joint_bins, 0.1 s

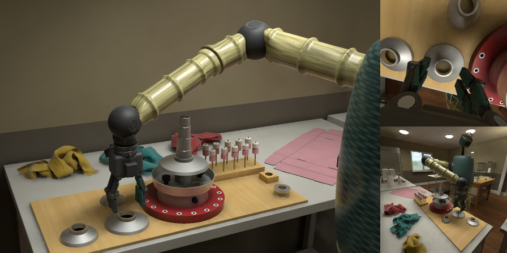R joints 99 13 65 92 100 68 -76, 730 111 79, -1 0 -100, -49 -87 0, 67. Torso joints 776. Base. Camera -52 1019 715, 51 -79 -33, -84 -55 3

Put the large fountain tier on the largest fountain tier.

126 128 127 128 126 126 128 154 128 128 128 128
